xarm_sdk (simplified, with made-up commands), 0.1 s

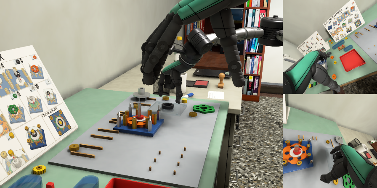R 535 -316 92, 4 7 -100, 72 -69 -2, 55, tips 17 -1 124, 15 95 125, 7 44 74, -10 41 65, -21 39 59. L 423 292 307, 0 0 -100, -100 0 0, 96, tips 15 12 123, 21 -106 124, 4 -106 125, -13 -107 122, -28 -104 102. Base. Camera 401 732 408, 21 -94 -28, -98 -22 1
right.set_servo_cartesian([534.5, -316.4, 91.9, -178.9, -4.8, 46.0])
right.set_gripper_position(490)
right.move_thumb(16.6, -0.9, 124.3)
right.move_index(15.0, 95.0, 125.4)
right.move_middle(6.7, 43.7, 73.9)
right.move_ring(-9.9, 41.1, 64.7)
right.move_little(-21.2, 39.4, 59.3)
left.set_servo_cartesian([423.0, 292.3, 306.9, -180.0, -0.1, -90.0])
left.set_gripper_position(850)
left.move_thumb(15.1, 12.0, 123.1)
left.move_index(21.1, -105.7, 124.2)
left.move_middle(4.0, -106.2, 125.3)
left.move_ring(-12.5, -106.9, 121.6)
left.move_little(-28.1, -104.4, 102.2)
base.move(0.0, 0.0, 0.0)

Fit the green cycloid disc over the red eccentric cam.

right.set_servo_cartesian([497.7, -358.8, 80.5, -179.0, -2.9, 39.0])
right.set_gripper_position(537)
right.move_thumb(14.6, -4.9, 124.3)
right.move_index(14.7, 98.1, 125.0)
right.move_middle(6.7, 43.7, 74.0)
right.move_ring(-9.9, 40.3, 65.3)
right.move_little(-21.7, 39.5, 58.8)
left.set_servo_cartesian([423.0, 292.4, 307.0, -180.0, 0.0, -90.0])
base.move(0.0, -0.1, 0.0)
